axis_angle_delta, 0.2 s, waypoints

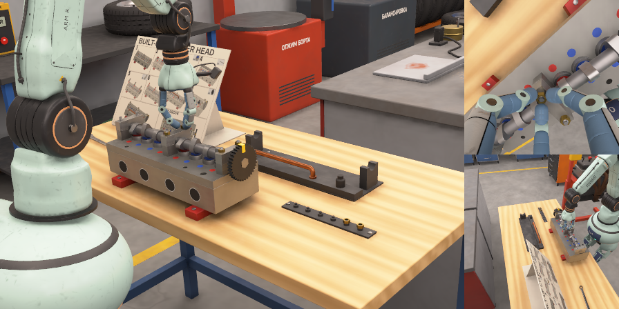R 343 -29 166, 1 0 -100, -100 -10 -1, 13, tips 0 -15 147, 13 7 146, -13 7 146. Base. Camera -793 -885 655, 78 50 -38, 51 -86 -6

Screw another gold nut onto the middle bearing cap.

position: 0.0 0.0 0.0; gripper: 1.8; thumb: 0.0 -0.3 0.0; index: 0.2 0.1 0.0; middle: -0.2 0.1 0.0
base: 0.0 0.0 0.0
